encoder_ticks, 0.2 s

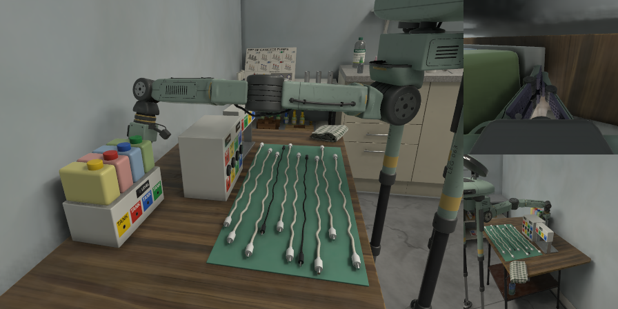R joints -10 99 102 46 -87 -85 -16, 951 -94 833, 21 23 -95, -31 -91 -29, 0. Torso joints 606. Base. Camera 735 808 1229, -7 -92 -37, -99 10 -4
1934,3171,3208,2570,1062,1081,1867,0,606,0,0,2048

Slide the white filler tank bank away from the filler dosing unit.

1927,3170,3212,2560,1075,1085,1883,5,606,0,0,2048
